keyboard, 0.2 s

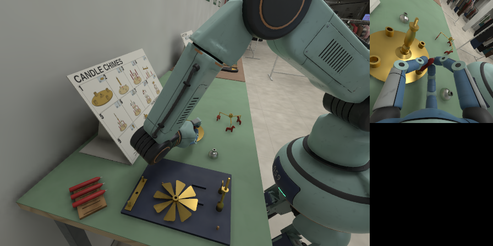R 64 358 516, 48 34 80, 87 -7 -49, 10, tips 0 -17 147, 12 6 146, -8 5 145. Base. Camera 423, 4 55 84, 100 -8 0

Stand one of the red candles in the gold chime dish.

> r1 x10 thumb 0 -7 4 index 5 7 4 middle -1 3 1
